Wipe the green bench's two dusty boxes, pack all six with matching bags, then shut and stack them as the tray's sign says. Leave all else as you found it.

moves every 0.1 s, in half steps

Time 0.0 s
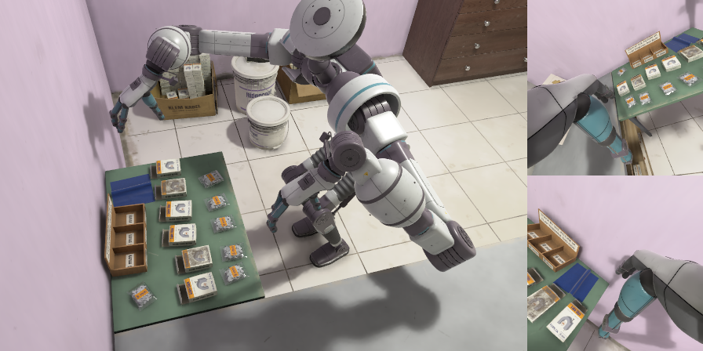C548 R402754537500600499410499457119t521486652i530630654m506630655e430748654 L527749438501600500590499543119t521513652i530370654m506370654e637766425

hold
R500494500e501506494 L500496500
R500482500e501514486 L500484500e500488500
R502468500e504510479 L502468502e500474500
R502456500e506500477 L502456502e500458500
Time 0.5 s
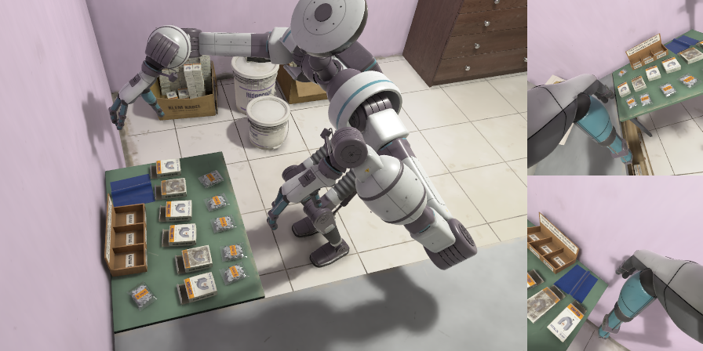C548 R402750537500600499410499457119t521486652i530630654m506630655e430750652 L527745438500600500590500543119t521514652i530370654m506370654e636764424

R500444500500500502500e507488474 L500446500e502446500
R502440500e507482474 L500440500e504440497
R500444500e506478478 L500444500e504442499
R500448500e507474480 L500448500e504446499
R500454500e507474484 L500454500e504452501
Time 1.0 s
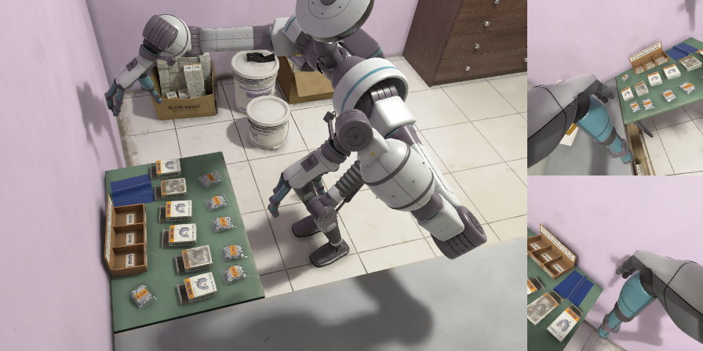C548 R402735537499600499410499457119t521486652i530630654m506630655e432745646 L528731438501600500590499543119t521514652i530370654m506370654e637749424

R500454500e508472486 L500452500498500502500e504452501
R500454498e507472484 L500454500e504454501
R500454500e507474484 L500454500500500500500e502454500
R500456500e507474484 L500458500e500454500
R500460498e509478482 L498458500e502454500
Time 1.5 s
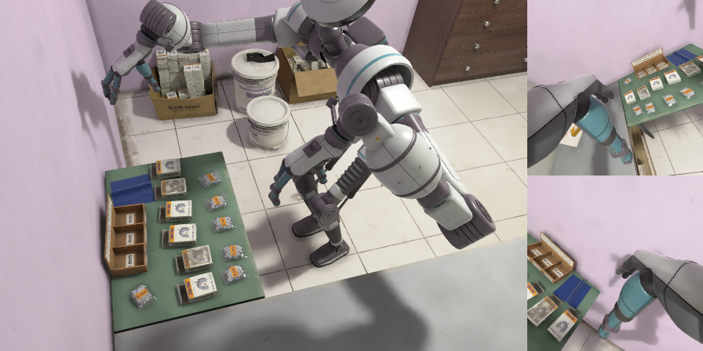C548 R402723537499600499410499457119t521486652i530630654m506630655e434738642 L528719438500600500590500543119t521514652i530370654m506370654e638736424

R500466498e511482482 L498464500e502460502
R500480500e514492485 L500476498e501472504
R498494500e510508486 L500492498e501490504
Le500500502
hold
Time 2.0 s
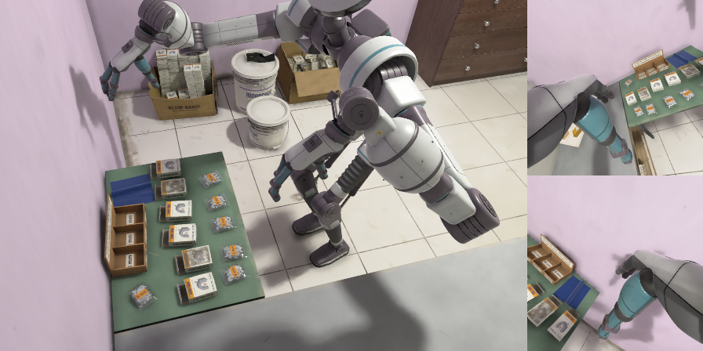C548 R401721537499600499410499457119t521486652i530630654m506630655e436738639 L527716438500600500590500543119t521513652i530370654m506370654e638731425

R500496500500500500500 L500496500500500500500
hold
hold
B500501499
B502505498
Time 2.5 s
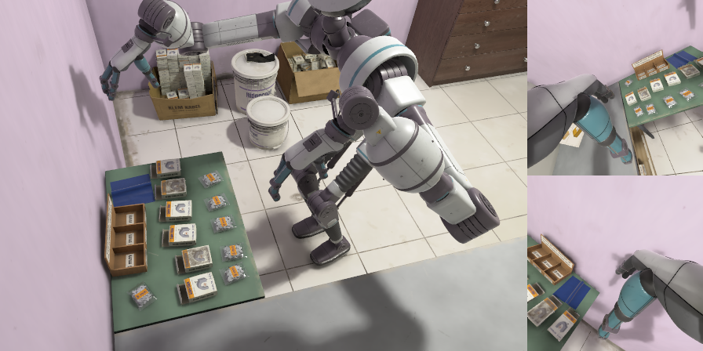C548 R402720537499600499410499457119t521486652i530630654m506630655e436737639 L527715438501600500591500542119t521514652i530370654m506370654e638731425

B504511496
B506518493
B507523490
B509528489
B511532487
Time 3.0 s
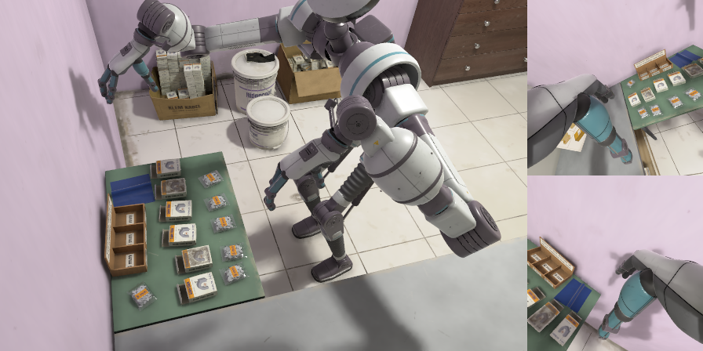C548 R402720532499600499409499459119t521486652i530630654m506630655e438738633 L524715428500600500592500540119t521514652i530370654m506370654e635731414

B512535486
B513537485
B513538485
B513538484
B512537484
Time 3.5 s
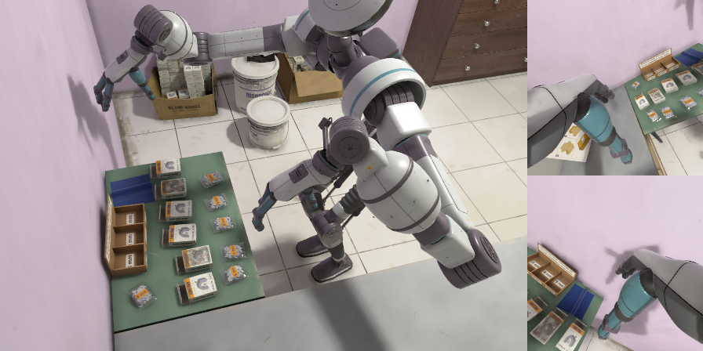C548 R401720522499600499407499464119t521486652i530630654m506630655e443737622 L517715412501600500594499535119t521513652i530370654m506370654e628731392

B512536485
B511533487
B510529489
B508524490
B506519492
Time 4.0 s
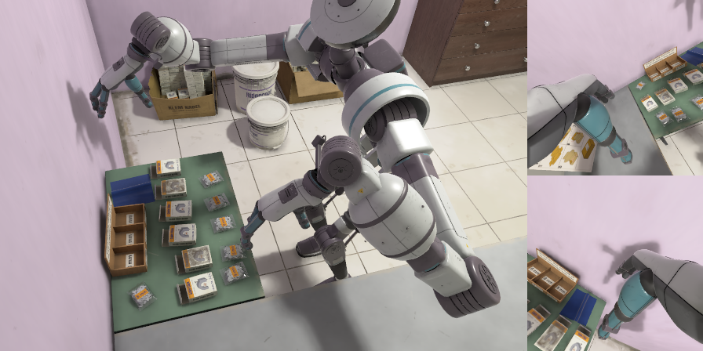C548 R399720514499600499405499469119t521486652i530630654m506630655e446737612 L511715399501600500595499531119t521513652i530370654m506370654e620731374

B504513495
B502506498
hold
hold
hold
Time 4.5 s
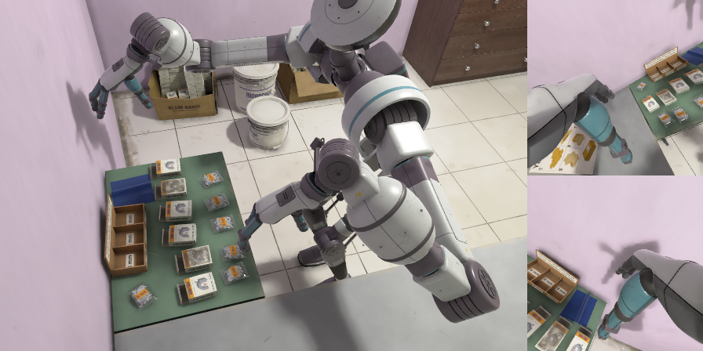C548 R399720514499600499405499469119t521486652i530630654m506630655e447737609 L511715398500600500595500530119t521513652i530370654m506370654e619731370

Li498500500m500510500
Li496500500m500537493
Li493500499m501564468
Li494500499m502560450
Lm503534449
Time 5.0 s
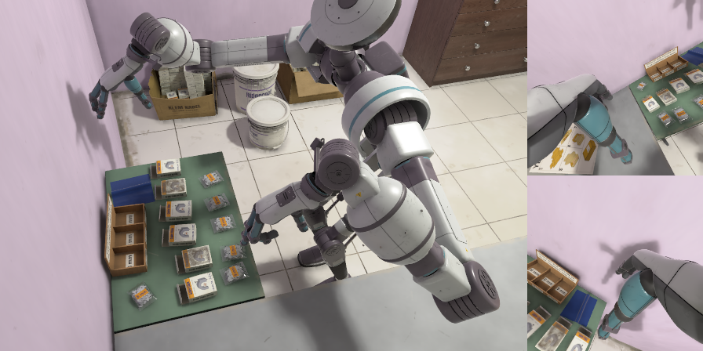C548 R399720513499600499405499469119t521486652i530630654m506630655e447737609 L511715398500600500595500530088t521514652i523371653m507440614e619731370

Lm502511470
hold
Lm500501497
hold
hold
Re498484513
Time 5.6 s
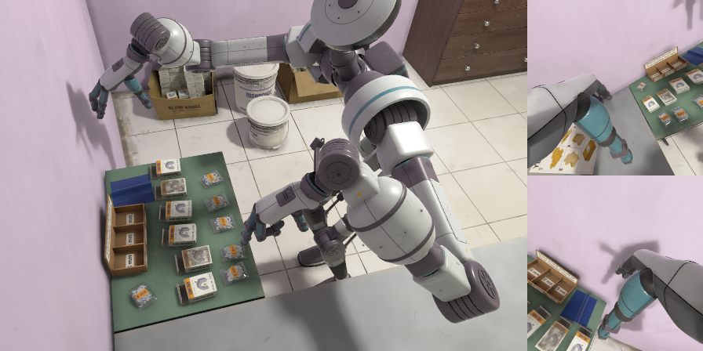C548 R399720513499600499405499469119t521486652i530630654m506630655e447737609 L511715398500600500595500530085t521514652i522371653m508446593e619731370

Re498462533
Re498444545
Re499438547
Re501436547
Re502434544
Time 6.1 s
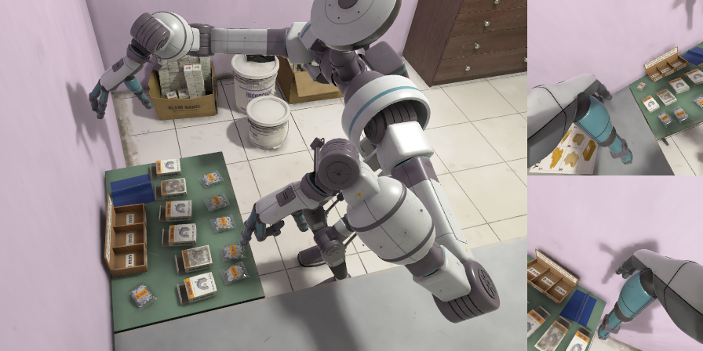C548 R399720513499600500405499469119t521486652i530630654m506630655e446724619 L511715398500600500595500530085t521514652i522371653m508446593e619731370

Re506434542
Re507436537
R500500502e509436535
R500502502e508438531
Re509436529
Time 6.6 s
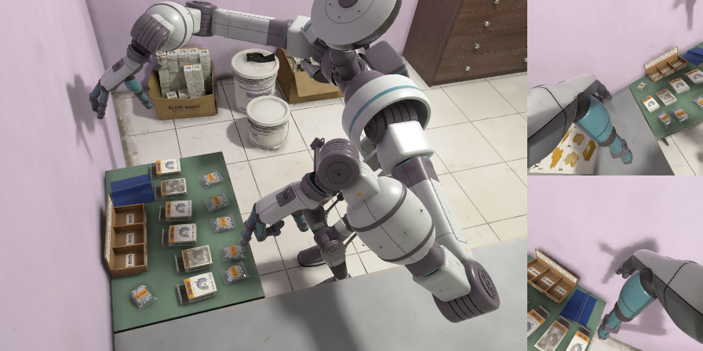C548 R399720513499600500405499469119t521486652i530630654m506630655e448708628 L511715398500600500595500530085t521514652i522371653m508446593e619731371

Re511432524
Re512432522
R500500500e511438516
Re513438516
Re517438513
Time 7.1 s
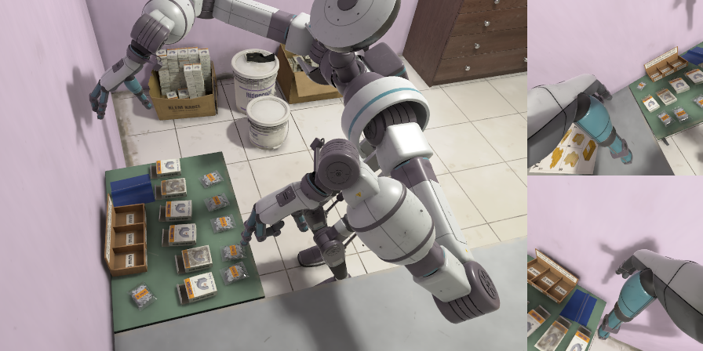C548 R399721513499600500405499469119t521486652i530630654m506630655e451692633 L511715398501600500595499530085t521514652i522371653m508446593e619731370

Re516432509
Re516440507
Re518438507
Re519434503
R500500502e520434500
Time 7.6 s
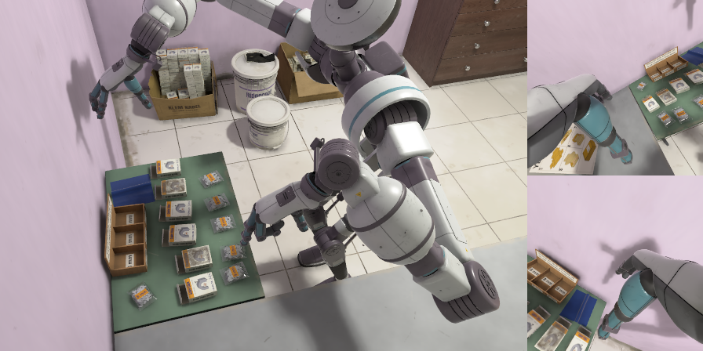C548 R399720513499600500405499469119t521486652i530630654m506630655e455675634 L511715398501600500595500530085t521514652i522371653m508446593e619731370

Re522432498
Re522436496
Re521440494
Re515460495
hold
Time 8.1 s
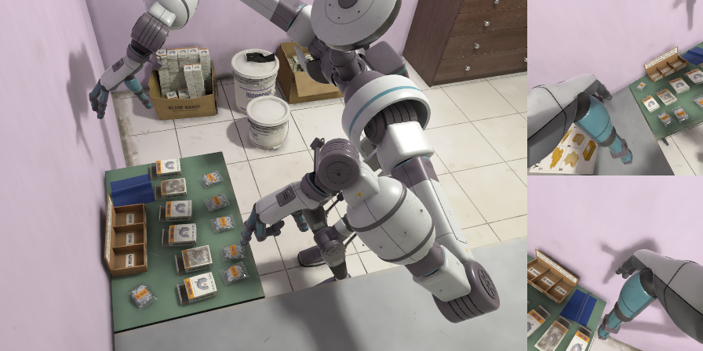C548 R399720513499600500405499469119t521486652i530630654m506630655e460660633 L511715398500600500595500530085t521514652i522371653m508446593e619731370

hold
hold
hold
hold
hold
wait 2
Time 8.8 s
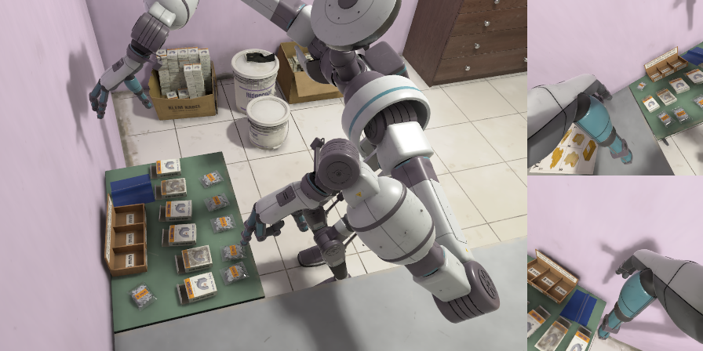C548 R399720513499600500405499469119t521486652i530630654m506630655e460660633 L511715398500600500595500530085t521514652i522371653m508446593e619731370

Le510488500
Le520478500
Le520476500
Le518478501
Le523476502
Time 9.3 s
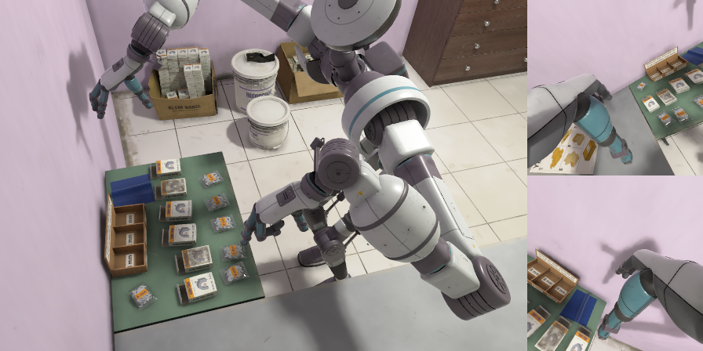C548 R399720513499600500405499469119t521486652i530630654m506630655e460660633 L511715398500600500595500530085t521514652i522371653m508446593e623726370

hold
Le514482501
Le516482501
Le516478501
hold
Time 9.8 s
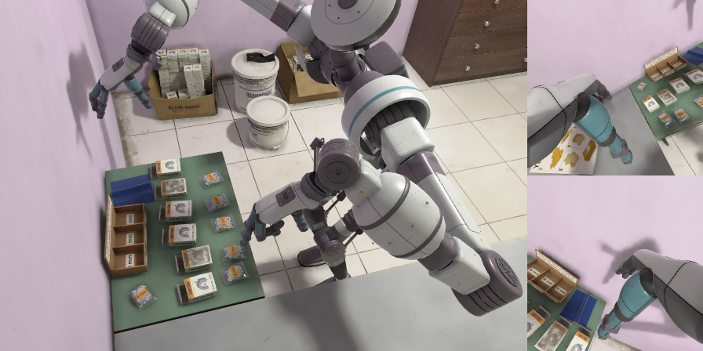C548 R399720513499600499405499469119t521486652i530630654m506630655e460660633 L511715398500600500595500530085t521514652i522371653m508446593e627721371

Le513484502
hold
Le513484502
hold
Le511484502
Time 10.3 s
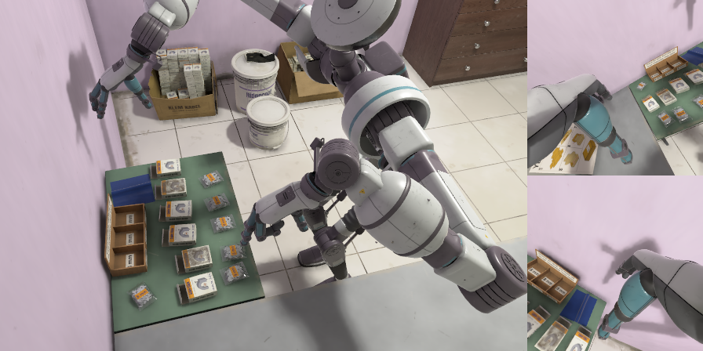C548 R399720513499600500405499469119t521486652i530630654m506630655e460660633 L511715398501600500595499530085t521514652i522371653m508446593e629717371

hold
Le511484502
hold
Le513484502
hold
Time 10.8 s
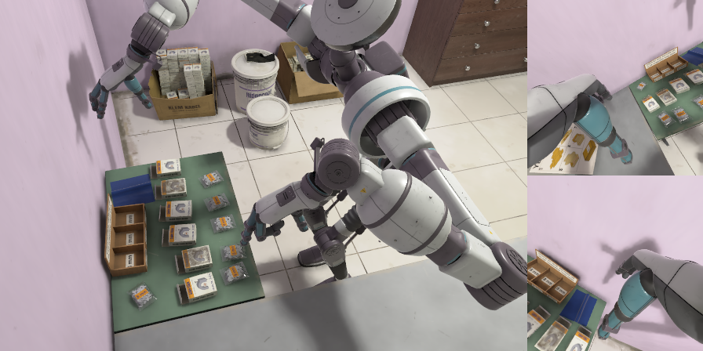C548 R399720513499600500405499469119t521486652i530630654m506630655e460660633 L511715398500600500595500530085t521514652i522371653m508446593e631714372

hold
Le506490501
hold
L502500500e511484502
Le509488502
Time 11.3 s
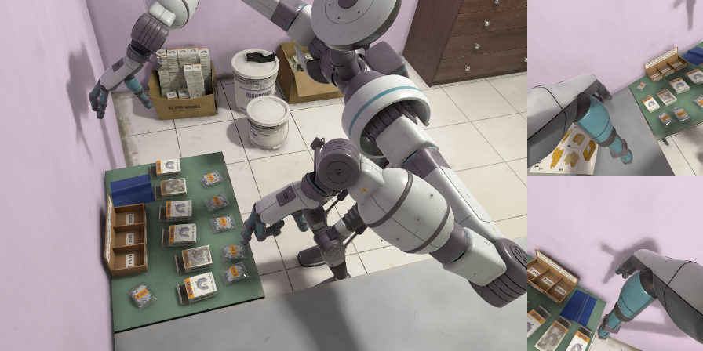C548 R399720513499600500405499469119t521486652i530630654m506630655e460660633 L511715398501600500595499530085t521514652i522371653m508446593e633712372

hold
Le506490501
hold
Le508488500
hold
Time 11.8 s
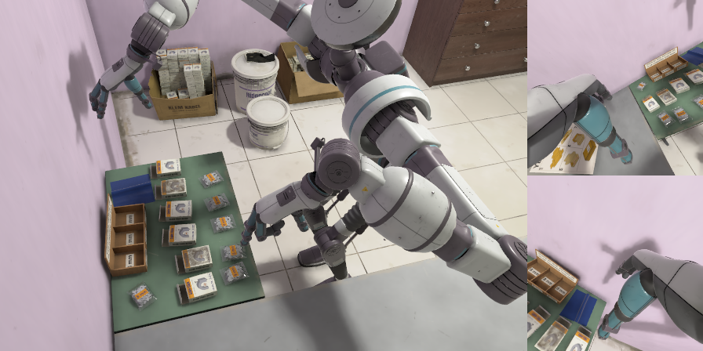C548 R399720513499600500405499469119t521486652i530630654m506630655e460660633 L511715398501600500595499530085t521514652i522371653m508446593e635709373

Re500502500 Le507486503
hold
Re500502500 Le507486503
hold
Re500500500 Le507486503
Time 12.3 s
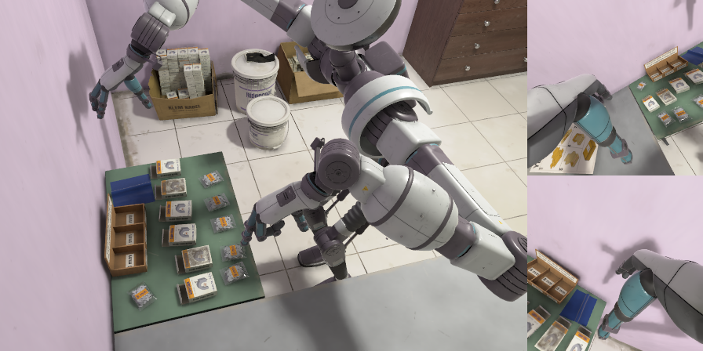C548 R399720513499600500405499469119t521486652i530630654m506630655e460660633 L511715398501600500595499530085t521514652i522371653m508446593e636706373

hold
Le507486505
hold
Re500500500 Le509484504
hold
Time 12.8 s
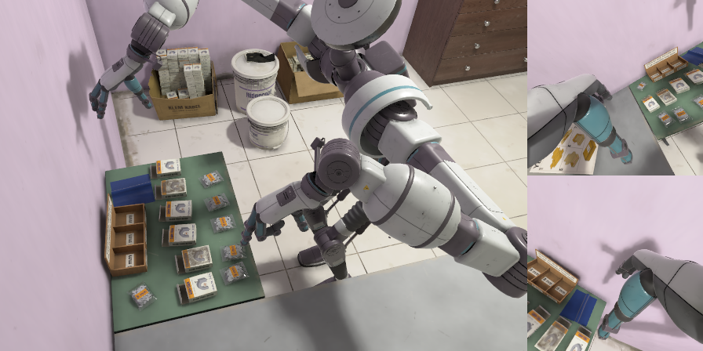C548 R399720513499600500405499469119t521486652i530630654m506630655e460660633 L511715398501600500595499530085t521514652i522371653m508446593e638703374

Le509486504
hold
hold
hold
R495528497500482500500t500502501i500498501m500498500 L483528515493516503500t500498501i499509502
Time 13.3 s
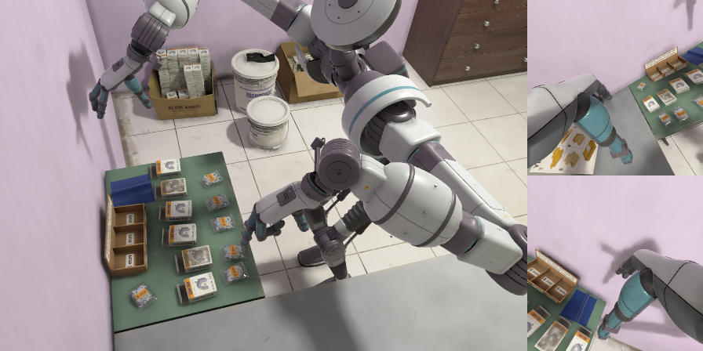C548 R399720513499600500405499468119t521486652i530630654m506630655e460660633 L511715398500600500596500529085t521514652i522371653m508446593e639701374

R491560496500462498500t500505501i500495501m500494500 L465556531483532509500t500495501i499513502e495518497
R487592494500444498500t500508501i500492501m500491500e486564525 L450584548476548513500t500492501i500514501e491530498
R482604493498434498500t500510501i500491500m500490500e486570523 L441592556472554515500t500489501i500512500e488532492
R484610491498430498500t500510500i500490500m500490500e483574515 L438600560471560518500t500488501i500510500e484526493
R484610493498430498500t500510500i500490500m500489500 L440604560471560518500i500506500e480518493
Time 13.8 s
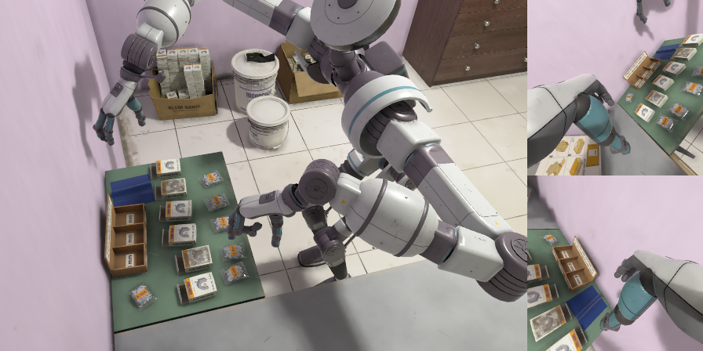C548 R396744511500600500434500425095t522500653i530615655m506616654e456674637 L497737410484597481598513484060t522499654i521392654m508446593e636707373

R486606490498430500500t500510500i500490500m500489500e486552503 L444600557471560518500t500495498i500504500e474510491
R486606492498432500500t500511500i500490500m500489500e473592489 L445602555471558518500t500494499
R486602490498432498500t500511500i500489500m500489500e472610479 L443598553471558518500t500497499
R484612493499432496500t500510500i500489500m500489500e469620465 L443602553473558517500t500495500
R482610491498430498500t500510500i500489500m500489500e473602452 L441602554473560517500t500497500i500503500m500500499
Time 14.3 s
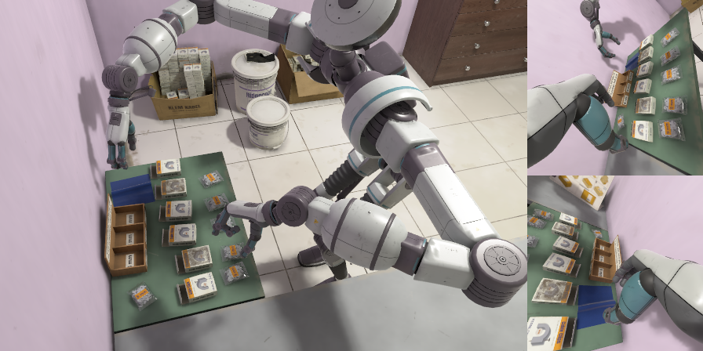C548 R392770509500600500488500401062t522516653i530598655m506599655e450697633 L482761423459587472575515436052t522492653i521394654m508446593e625707369

R484606491498432500500t500509500i500489500m500489500e472594438 L441602552471560518500t500496500i500501500
R490596492500438500500t500509500i500495500m500495500e478582437 L441606554471560518500e398488478
R492578491500448500500t500507500i500495500m500495500e482564438 L441604554471560518500e385478481
R495544495500468500500t500504499i500494499m500497499 L446594547472558515500
R496520499t500499500i500499500m500499500 L457584541476548513500
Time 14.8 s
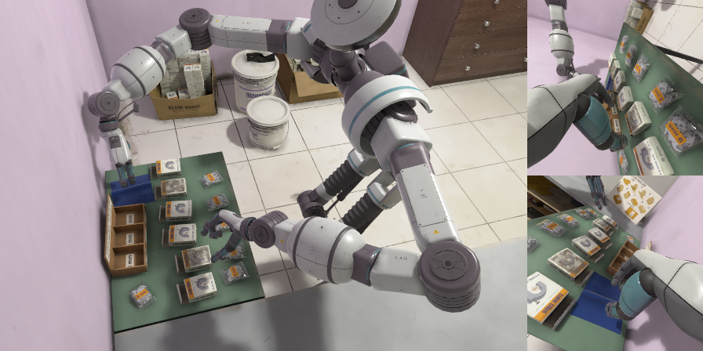C548 R390789507501600500530500405040t522527653i530587654m506589654e445715619 L466785436435573479534503406048t522489653i521395654m508446592e600704365

Rt500501500i501500500m500499500 L474546523487526507500
Rt500508499i500495499m500498500 L492518512494512503500
Rt500501500i499500500m500499500
R502500500t500499500i500501500
hold
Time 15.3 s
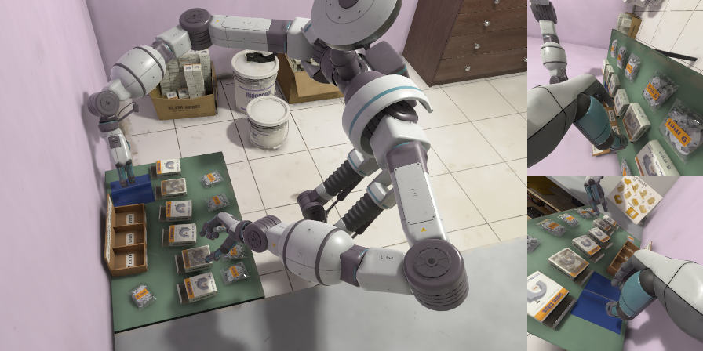C548 R390789507500600500530500405038t521529653i529587654m506588654e445715618 L464789438431570482525500403048t522489653i521395654m508446592e592702365

hold
hold
R498500500 L498500500
hold
hold
hold
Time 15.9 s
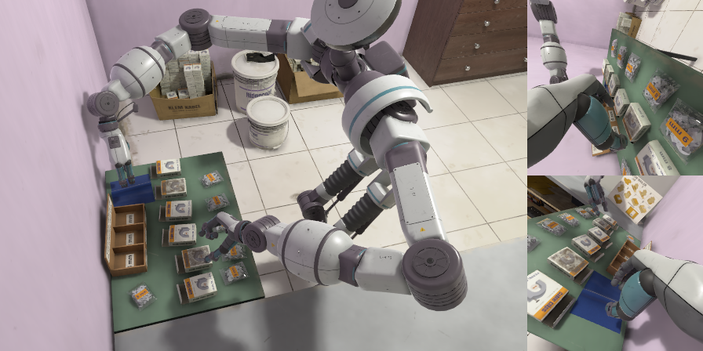C548 R390789507500600500530500405040t521528653i530588654m506588654e445715618 L464789438431570482525500403048t522489653i521395654m508446592e592702365

R500530500500496500500
R500556500500492500500
R500568500500492500500e499534484
R498554498500494500500e499522486
R500544500
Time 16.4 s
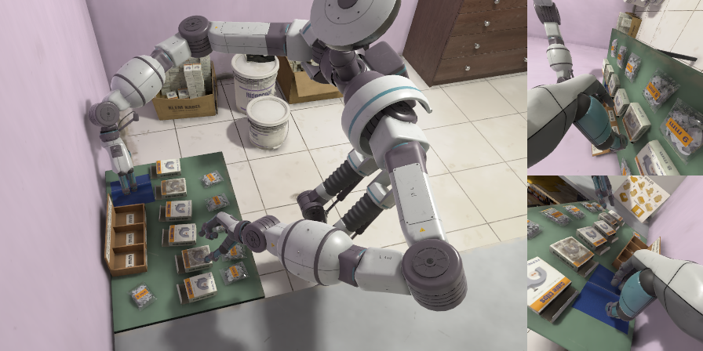C548 R389800507501600500534500406040t521527653i530588654m506588654e445721615 L464789438431570482525500403048t522489653i521395654m508446592e592702365

R502536500 L502500500
R500520500
hold
hold
Ri500501501m500501501
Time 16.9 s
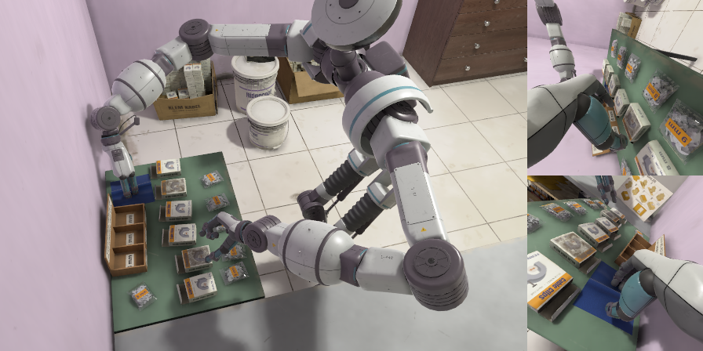C548 R390803507500600500535500406040t522527653i530587654m506587654e445723614 L464789438431570482525500403048t522489653i521395654m508446592e592702365

R500514502t500501501i499501501
R500510502
R500504502i499502500
R500502502t500503500i500496500m500497500
Rt500506500i500494500m500495500
Rt500507500m500494500
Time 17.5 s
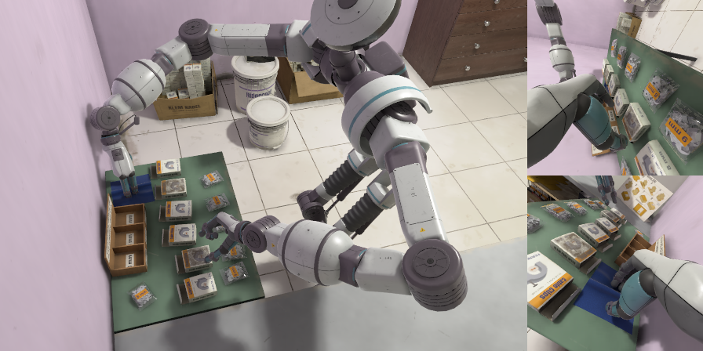C548 R390803507500600500535500406035t521530654i529585655m506585655e445723615 L464790438431570482525500403048t522489653i521395654m508446592e592702365

R500502500t500506500i500494500m500495500
Rt500506500i500494500m500494500
Rt500506500i500494500m500494500
Rt500506500i500493500m500494500
Rt500507500i500494500m500494500
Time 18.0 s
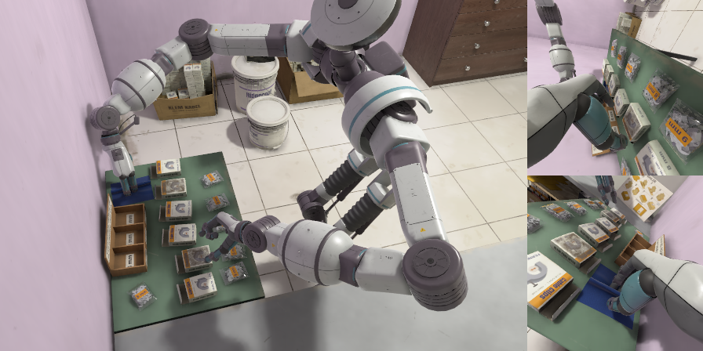C548 R390803507500600500535500406017t521539654i529576655m506576655e445723615 L464789438431570482525500403048t522489653i521395654m508446592e592702365

Rt500507499i500493499m500494499
Rt500507499i500493499m500494499
Rt500506500i501494500m500495500
Rt500505500i501496500m500496500
Rt500505500i500495500m500496500
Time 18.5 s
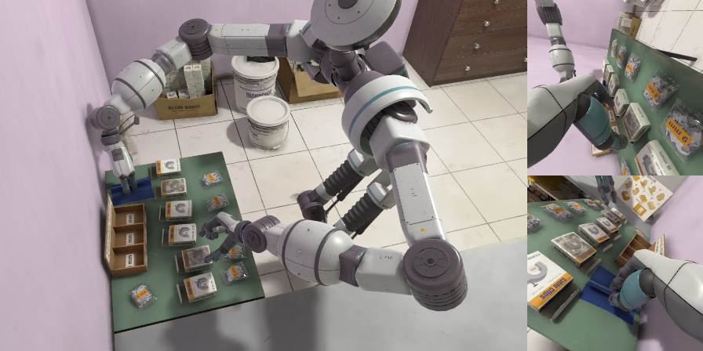C548 R390803507500600500535500406000t521547654i530566655m506568654e445723615 L464789438431570482525500403048t522489653i521395654m508446592e592702365

Rt500506499i500494499m500495500
Rt500507499m500495500
Rt500503499i500497499m500495500
Rt501510497i499493498m500499499
Rt501517495i499488496m500497498
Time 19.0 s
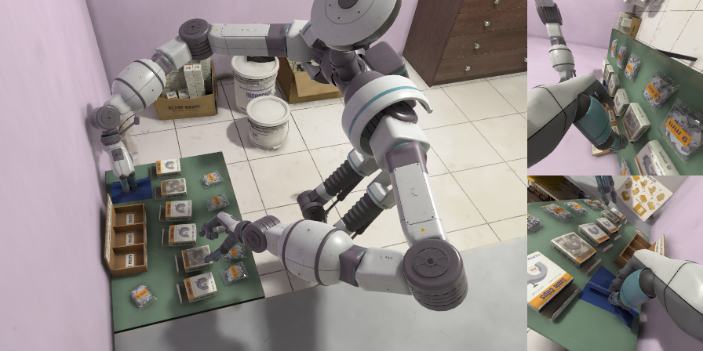C548 R390803507500600500535500406000t521547654i531566656m506562655e445723615 L464789438431570482525500403048t522489653i521395654m508446592e592702365

Rt502523492i499484494m500496497
hold
Rm501495497
hold
hold
hold
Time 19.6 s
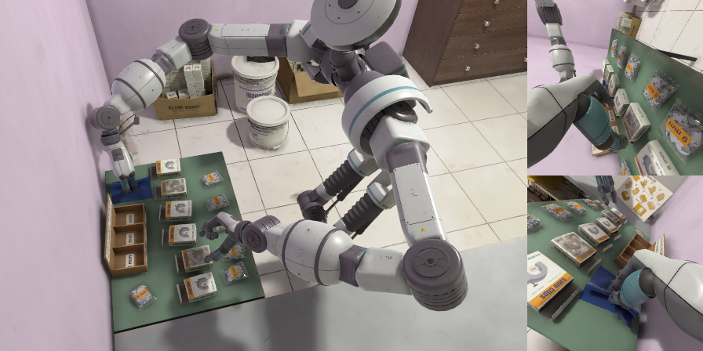C548 R390803507500600500535500406000t521549654i532565656m506563654e445723615 L464789438431570482525500403048t522489653i521395654m508446592e592702365

R500466500i497485494 L499534504
R500426500t502520493i497486494e498460513 L499568506500498500500e476532501
R498392498t502519494i498486495m500495498e497440515 L499580504e472536503
R503384493t502518494i499486495e498438511 L500564502t500499500i500502497e480532502
R514388479502500500500i499486495m500495498e496442501 L502538502t500495494i501506491e490520502
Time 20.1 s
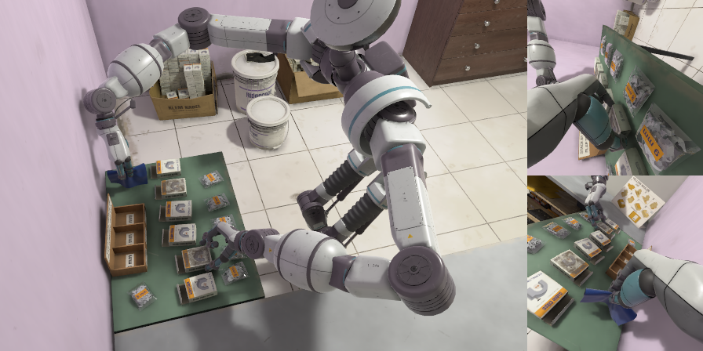C548 R390782507500600500535500406000t520549654i530565656m506563654e445714617 L464804439432571481526500404047t522489653i522398652m508446592e587709365

R530400456504500501500e493446485 Lt501490486i502508486e500506500
R548434428507502503500e489454463 Lt502490483i501504492
R560464409509504502500e489462451 Lt502492498i500502504
R569492400511502502500t503518494e489472439 L500502498t499497511i500508507m500500497
R568498398509502502500e486474427 Lt498497513i501515504m500501496
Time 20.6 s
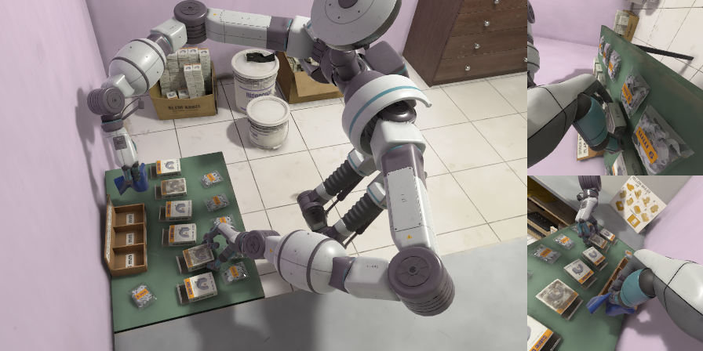C548 R404770487498600507533507406000t520549654i530565656m505563654e442702608 L464805439432570481526500404040t523484649i522400649m508446591e587710365

R568502398509502502500e490474423 Li501514500m500500496
R568498398509504502500e493472420 Lt500489499i502512494m500500496
R568498398509504504500e496472415 Lt502486495i502509494m501500496
R568500398509504504500e497478409 Li501508496m501500496
R568502398509502502500e502476404 Lm500500496
